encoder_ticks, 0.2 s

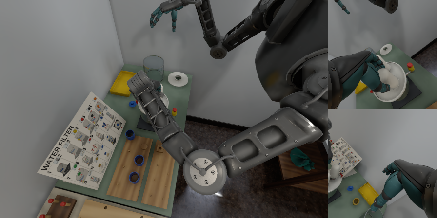R joints 20 17 5 131 33 -99 -3, 509 -244 1253, 24 9 -97, 91 33 25, 96, tips 15 -12 123, 21 106 124, 4 106 125, -13 107 122. L joints 53 35 -65 93 88 -69 -51, 488 59 1051, -1 1 -100, 12 99 1, 52, tips 15 -13 125, 24 -81 126, 6 -80 126, -10 -42 60. Torso joints 532. Base. Camera 374 519 1638, 8 -56 -82, -98 -19 3
2279,2236,2109,3535,2427,927,2012,96,15,-12,123,21,106,124,4,106,125,-13,107,122,2647,2448,1310,3106,3052,1268,1470,52,15,-13,125,24,-81,126,6,-80,126,-10,-42,60,532,0,0,2048

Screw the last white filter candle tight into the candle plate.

2279,2237,2110,3535,2427,926,2012,96,15,-12,123,21,106,124,4,106,125,-13,107,122,2552,2487,1375,3235,2820,1352,1840,51,15,-14,124,24,-81,126,6,-80,126,-10,-41,65,532,0,0,2048
